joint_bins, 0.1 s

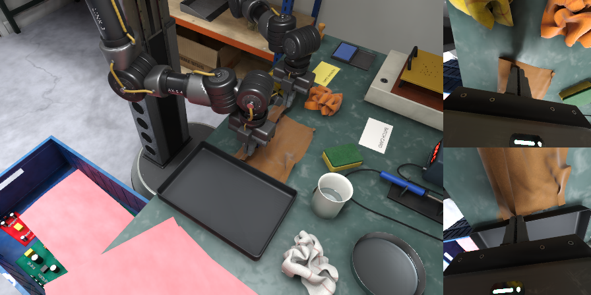R joints 2 -1 -15 101 -2 -103 -73, 408 -168 67, 0 0 -100, 100 -1 0, 3. L joints 8 -3 -34 93 10 -101 -66, 410 60 65, 0 0 -100, 100 -1 0, 2. Torso joints 865. Base. Camera 637 -634 741, -35 51 -79, 83 56 0

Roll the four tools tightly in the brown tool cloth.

129 128 128 125 128 131 128 8 128 127 129 125 128 131 127 7 128 128 128 128
